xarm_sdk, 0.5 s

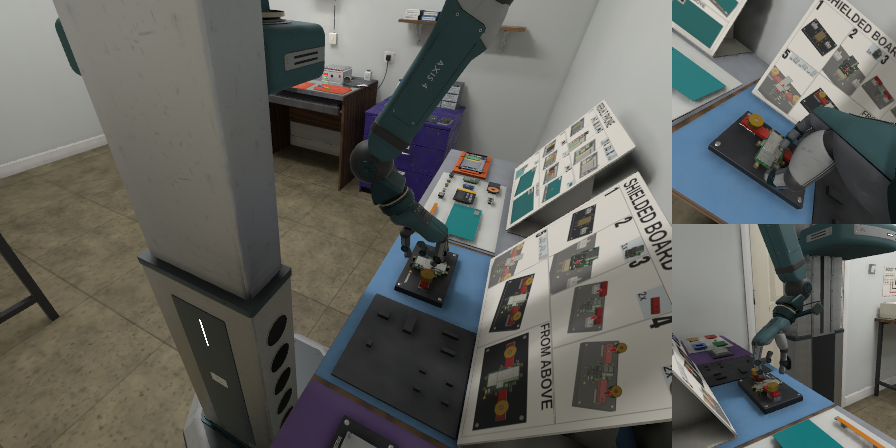R 139 -332 47, 14 -2 -99, -2 -100 1, 24, tips 15 20 124, 15 74 125, 6 43 74. Base. Camera -397 -388 483, 73 35 -58, 46 -89 4
arm.set_servo_cartesian([138.6, -332.0, 46.8, 179.3, -8.2, -0.9])
arm.set_gripper_position(212)
arm.move_thumb(15.1, 19.6, 124.2)
arm.move_index(15.2, 73.5, 125.1)
arm.move_middle(6.0, 43.5, 74.4)
base.move(0.0, 0.0, 0.0)

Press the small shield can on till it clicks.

arm.set_servo_cartesian([139.0, -342.7, 48.7, 179.2, -8.1, -0.9])
arm.set_gripper_position(213)
arm.move_thumb(14.3, 19.1, 124.3)
arm.move_index(15.6, 73.3, 125.1)
arm.move_middle(5.9, 43.5, 74.6)
